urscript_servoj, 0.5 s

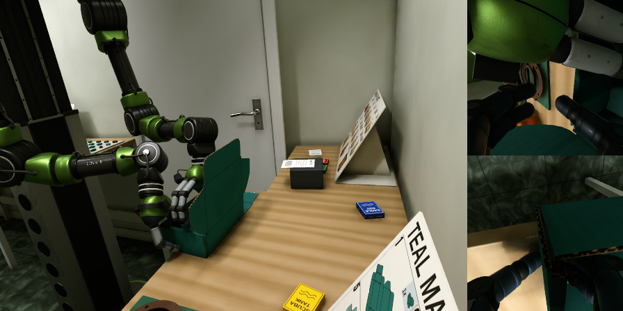R joints -27 -3 93 -37 -93 -54, 467 -106 823, 31 10 -95, 4 99 11, 5, tips 0 -11 144, 12 11 146, -12 11 146. L joints -23 11 83 14 -83 -72, 508 -111 909, -1 -84 -54, 14 53 -83, 20, tips 0 19 146, 12 -18 147, -12 -18 147. Torso joints 717. Base. Camera 894 -593 1247, -41 86 -31, 91 39 -13
servoj([-0.4740, -0.0576, 1.6211, -0.6471, -1.6303, -0.9483]) # right
rq_move(245) # right
set_thumb([0.000, -0.011, 0.144]) # right
set_index([0.012, 0.011, 0.146]) # right
set_middle([-0.012, 0.011, 0.146]) # right
servoj([-0.4093, 0.2000, 1.4497, 0.2478, -1.4474, -1.2632]) # left
rq_move(214) # left
set_thumb([0.000, 0.019, 0.146]) # left
set_index([0.012, -0.018, 0.147]) # left
set_middle([-0.012, -0.018, 0.147]) # left
set_torso([0.717])
set_base([0.000, 0.000, 0.0000])

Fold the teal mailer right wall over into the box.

servoj([-0.4726, -0.0563, 1.6189, -0.6467, -1.6291, -0.9493]) # right
rq_move(255) # right
set_thumb([0.000, -0.003, 0.141]) # right
set_index([0.012, 0.005, 0.144]) # right
set_middle([-0.012, 0.005, 0.144]) # right
servoj([-0.4109, 0.2105, 1.3538, 0.2510, -1.3650, -1.2828]) # left
set_base([0.000, 0.000, -0.0004])
